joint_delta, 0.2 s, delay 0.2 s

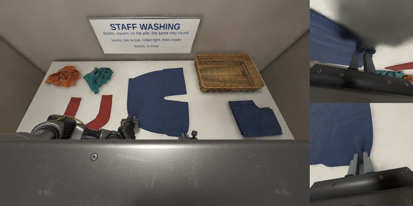R joints -22 23 -50 104 44 -36 14, 283 -196 18, 65 0 -76, 1 -100 0, 12. L joints 32 26 -113 94 48 -66 68, 403 157 18, 65 1 -76, -2 100 0, 13. Torso joints 945. Base. Head 0 63. Camera 112 0 821, 46 0 -89, 0 -100 0

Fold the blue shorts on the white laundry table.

R504491499495499494497492 L496494511494484497505493 B500500500 E499500
